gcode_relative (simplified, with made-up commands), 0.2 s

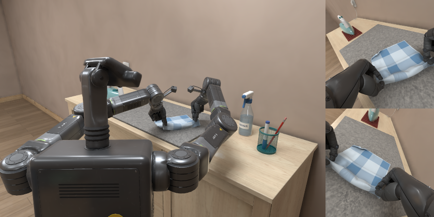R 694 -344 57, -17 9 -98, 93 34 -13, 0, tips 15 41 125, 18 52 126, 6 45 63, -10 43 56, -22 42 51. L 637 -182 58, 0 -35 -94, -93 -34 13, 0, tips 15 -40 122, 17 -55 123, 7 -45 62, -10 -43 56, -22 -42 51. Camera -501 -185 566, 94 1 -35, 1 -100 -2

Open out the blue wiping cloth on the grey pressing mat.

T1 G91 G1 X2.9 Y1.7 Z-10.6 A-0.7 B0.0 C0.0 S0.4
T2 G91 G1 X3.2 Y1.9 Z-11.3 A-0.3 B-0.1 C0.1 S0.0
